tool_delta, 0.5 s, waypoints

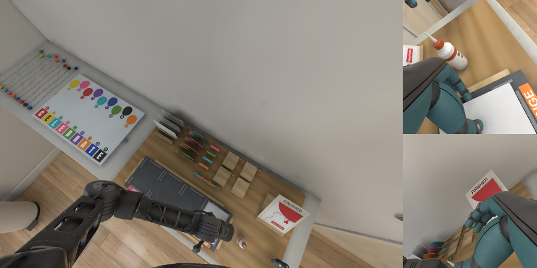R 247 726 -255, -72 13 68, 69 0 73, 58, tips 15 10 124, 24 83 126, 6 83 125, -10 40 66. L 77 830 -131, -16 98 10, -90 -18 39, 19, tips 15 -23 124, 15 -71 125, 7 -44 74, -10 -40 65. Base. Head 3 69. Camera 872, 0 93 36, 100 0 0

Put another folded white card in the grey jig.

R500500500t500500500i500500500m500500500r500500500 L500498492501500500499t500500500i500500500m500500501r500500500 B500500500 E499500
